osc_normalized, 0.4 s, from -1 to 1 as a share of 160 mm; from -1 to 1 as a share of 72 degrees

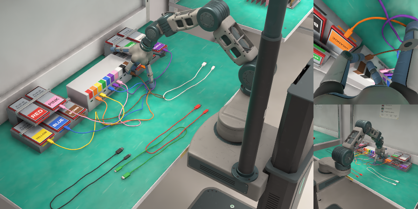R 646 -127 70, 47 10 -88, -5 100 8, 14, tips 0 -17 157, 124 0 138, 0 16 158, -124 0 138. Base. Camera -368 1107 1201, 44 -63 -64, -82 -58 0

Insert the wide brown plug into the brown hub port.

[-0.052, 0.004, 0.007, -0.030, 0.014, -0.015, 0.79, 0.000, 0.005, 0.006, 0.000, 0.000, 0.000, 0.000, 0.000, 0.000, 0.000, 0.000, 0.000, 0.000, 0.000, 0.000]
